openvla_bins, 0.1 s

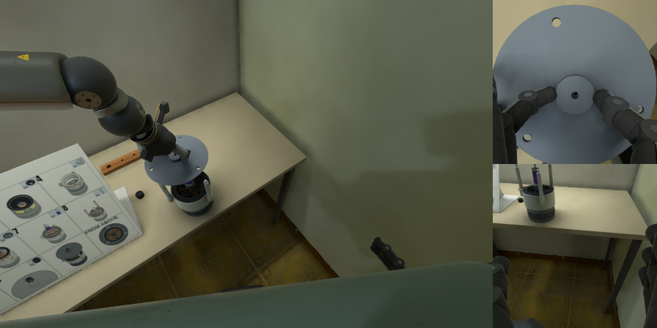R 261 243 499, -64 -47 61, 73 -61 30, 126, tips 0 -75 145, 23 74 147, 0 74 147, -23 74 147. L -206 -29 626, 9 26 96, 96 25 -15, 34, tips 0 27 145, 23 -85 143, 0 -25 147, -23 -81 144. Base. Camera 775, 0 -57 -82

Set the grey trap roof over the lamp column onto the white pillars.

128 128 128 128 128 128 255 128 128 128 128 128 128 128 128 128 128 128 128 132 133 127 128 128 128 40 128 128 128 128 128 128 128 128 128 128 128 128 128 128 128
